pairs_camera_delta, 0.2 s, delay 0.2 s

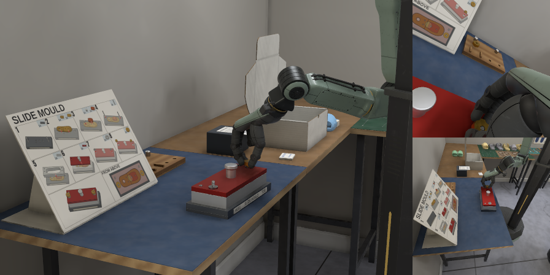R 116 63 1659, -2 97 25, -71 -19 67, 16, tips 26 38 147, 31 71 148, 7 77 150, -14 52 68. Base. Camera 545, 0 -97 -24

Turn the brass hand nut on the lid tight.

position x=+4 y=-1 z=+4 rotation rx=+0.5 ry=+4.5 rz=+0.6 grip=-16 thumb thumb_x=-3 thumb_y=+26 thumb_z=-9 index index_x=-2 index_y=-12 index_z=-4 middle middle_x=+0 middle_y=-17 middle_z=-6 ring ring_x=+0 ring_y=+0 ring_z=+0 | base forward=+0 left=+0 turn_left=+0.0
